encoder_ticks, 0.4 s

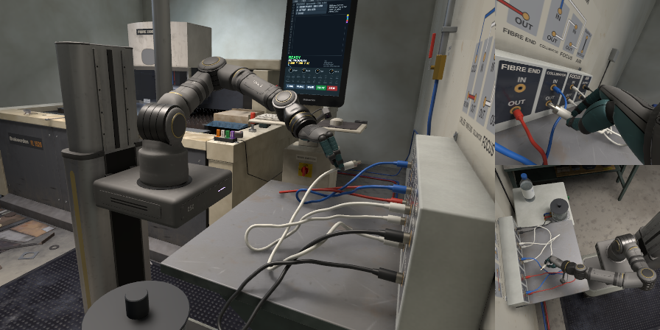R joints -93 61 -90 124 12 15 88, 522 14 126, 59 -10 -80, 36 -85 37, 0, tips 13 32 104, 14 48 106, 6 38 54. Torso joints 504. Base. Camera 633 -671 318, -41 87 -28, 90 44 3
987,2736,1019,3462,2190,2217,3051,0,13,32,104,14,48,106,6,38,54,504,0,0,2048

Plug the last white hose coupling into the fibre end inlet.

1201,2762,1098,3122,2278,2592,3180,0,14,45,100,16,34,100,6,38,53,504,0,0,2048
